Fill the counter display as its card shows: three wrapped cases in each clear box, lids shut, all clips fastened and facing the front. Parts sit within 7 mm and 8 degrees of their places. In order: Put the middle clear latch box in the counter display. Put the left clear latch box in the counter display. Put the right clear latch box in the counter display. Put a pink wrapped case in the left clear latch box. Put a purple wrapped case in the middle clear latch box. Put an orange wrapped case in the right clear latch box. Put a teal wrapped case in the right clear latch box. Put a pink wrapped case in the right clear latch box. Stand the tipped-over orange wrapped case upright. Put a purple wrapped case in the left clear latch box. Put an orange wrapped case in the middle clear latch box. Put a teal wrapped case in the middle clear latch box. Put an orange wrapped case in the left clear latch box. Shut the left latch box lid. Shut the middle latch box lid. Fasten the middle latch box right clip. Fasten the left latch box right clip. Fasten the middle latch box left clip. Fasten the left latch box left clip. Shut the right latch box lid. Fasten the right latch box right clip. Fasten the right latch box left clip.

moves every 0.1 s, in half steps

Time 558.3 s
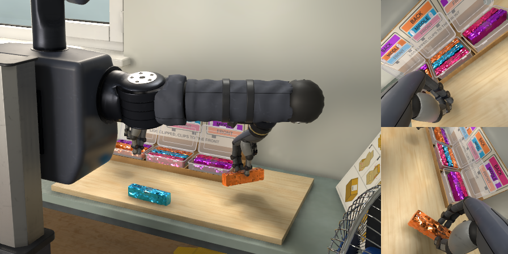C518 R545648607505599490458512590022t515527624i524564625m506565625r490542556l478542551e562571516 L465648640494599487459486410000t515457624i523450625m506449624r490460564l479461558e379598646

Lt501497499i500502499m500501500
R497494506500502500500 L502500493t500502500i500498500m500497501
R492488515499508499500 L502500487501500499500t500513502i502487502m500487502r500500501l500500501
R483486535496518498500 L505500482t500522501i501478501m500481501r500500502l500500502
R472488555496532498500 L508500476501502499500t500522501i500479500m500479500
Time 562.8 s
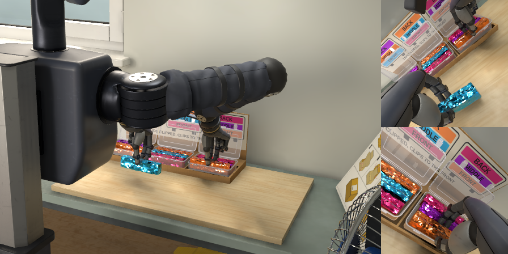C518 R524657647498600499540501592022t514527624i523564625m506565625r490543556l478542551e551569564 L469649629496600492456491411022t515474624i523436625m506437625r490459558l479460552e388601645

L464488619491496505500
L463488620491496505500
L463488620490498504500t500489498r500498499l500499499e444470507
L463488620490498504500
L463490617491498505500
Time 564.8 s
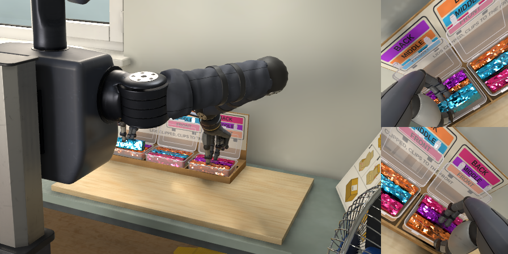C518 R524654648498600500540501592032t514522625i524569625m506570625r490543556l478542551e551568563 L453653681497598479458480412022t515474624i523436626m506437625r490457556l478458551e367596647

R489440494515500492500t500494500r500499503l500499503 L492522483529500487500e459514491
R481426488528498486500r500498507l501498506 L492524483525500488500e467516490
R475430485538498482500t501499500 L495516488515500492500e479514492
R475442485543500482500r500500504l500500503
R479460489536500486500r500500502l500500502
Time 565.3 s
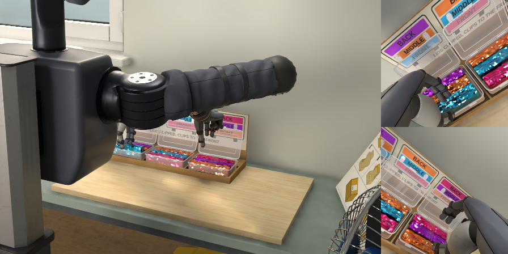C518 R519638646511596526538472588043t515517625i524576626m506576625r490541563l479539557e554566555 L452657679504600494457497410022t515474624i523437626m506437625r490457556l478458551e360599645

R486476494522500491500r500500502l500500502
R493488498510500496500
hold
Rr500499501
hold
L500502500t500491498i500504499m500503499
Lt500497500i500501500m500501500
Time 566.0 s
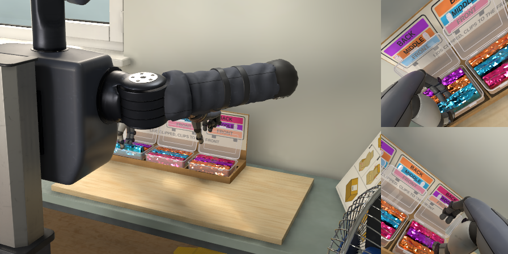C518 R518634645515592536537461585044t515517625i524576626m506576625r490540566l478539559e555568554 L452657679504600494457496410022t515474624i523437625m506437625r490457556l478458551e360599645

L500502500t500501500i500499500m500499500
Lt500502500i500498500m500498500
L500496500t500503500i500496500m500496500
L500480500t500503499i500495500m500495500
L501460499503500500500t500508500i500489500m500487500r500502504l500502504
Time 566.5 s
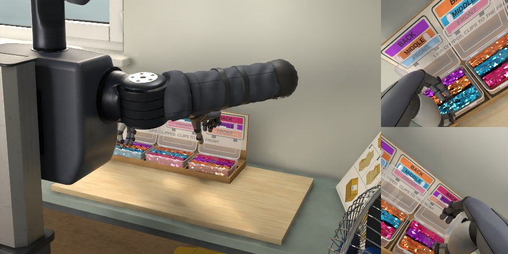C518 R518634645515592536537461585044t515517625i524576626m506576625r490540566l478539559e555568554 L452656679504600494457496410028t515477625i524434626m506434625r490457556l478458551e360598645

L503440489517498495500t500505500m500490500r500501504l500501503
L505428479532498490500r500502507l501502506
L507430469543498488500m500499500l500500503
L506440468549496488500r500500504l500500503e492502497
L507460475539496489500r500500502l500500502e499506499
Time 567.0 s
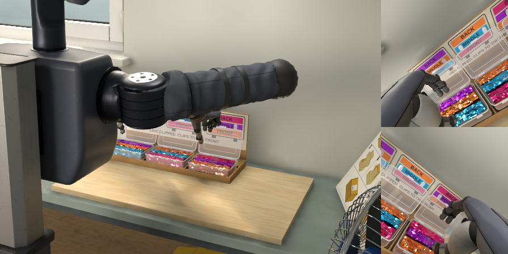C518 R518634645515592536537461585044t515517625i524576626m506576625r490540566l478539559e555568554 L454638674512596525460528413044t515483625i524424626m506424625r490460563l478460557e356597645

L506476483525498491500r500500502e504506499
hold
L501498499r500500502l501500501
L500500500500500500500
Ll500501501
Ll500501501
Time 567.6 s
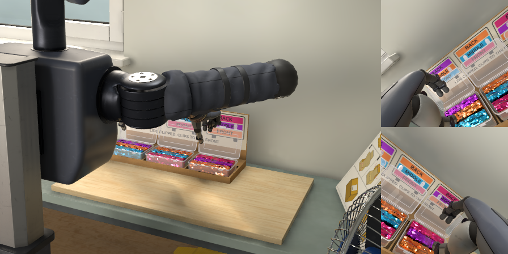C518 R518634645515592536537461585044t515517625i524576626m506576625r490540566l478539559e555568554 L455634673516592535462539416044t515483625i524424626m506424625r490460566l479461559e357597644

Lt500506500i500491499m500496500r500500501
Lt499523500i500473496m500482499r499499515l501501506
Lt500541492i498460490m499465494r496477540l499494528
Lt500543484i497458483m498459488r494437545l494460544
Lt500530483m498465485r496419524l490421523
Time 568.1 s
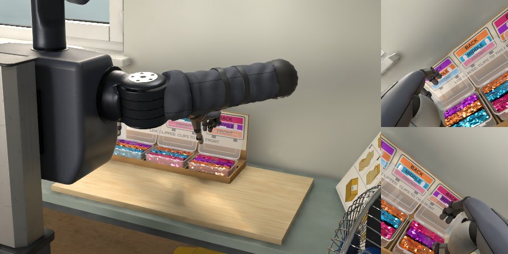C518 R518634645515592536537461585044t515517625i524576626m506576625r490540566l478539559e555568554 L455634673516592535462539416096t515527616i521379613m505385618r485421615l474442600e357597644

Lt499515488i499486490r499433499l490425499
Lt501505494m500490493r503466489
Lt501502497m500496497r502487493l501486489
Ll502493493
Rt500494500i500509499m500504500r500500501 Ll501495494
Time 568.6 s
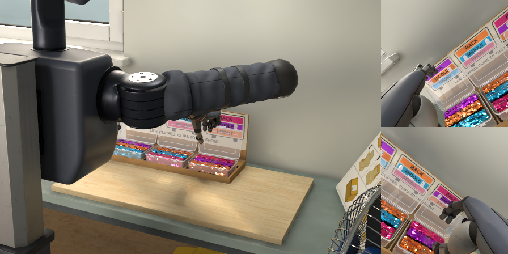C518 R518634645515592536537461585044t515517625i524577625m506576625r490540566l478539559e555568554 L455634673516592535462539416096t515536606i521370607m504370608r487370605l470377586e357597644

Rt499476499i499527496m500518499r500500512l501499507
Rt499460493i498540490m499535494r497523541l499506529
Rt498458485i497542483m498541488r494565545l495539545
Rt499469483m498535485r495589523l488576525
Ri499514490r500568498l490577495
